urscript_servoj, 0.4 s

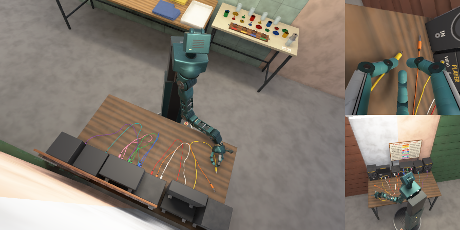R joints -41 10 101 2 -65 90, 526 268 43, 82 -11 -56, 17 -89 42, 20, tips 0 -19 152, 15 9 152, -16 9 152. Torso joints 616. Base. Camera 807 -231 1374, -46 12 -88, 6 99 11
servoj([-0.7069, 0.1818, 1.7557, 0.0394, -1.1399, 1.5705])
rq_move(221)
set_thumb([0.000, -0.019, 0.152])
set_index([0.015, 0.009, 0.152])
set_middle([-0.016, 0.009, 0.152])
set_torso([0.616])
set_base([0.000, 0.000, 0.0000])

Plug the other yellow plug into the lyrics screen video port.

servoj([-0.6673, 0.2250, 1.6360, 0.0775, -1.0647, 1.5187])
rq_move(220)
set_index([0.016, 0.009, 0.152])
set_middle([-0.016, 0.009, 0.153])
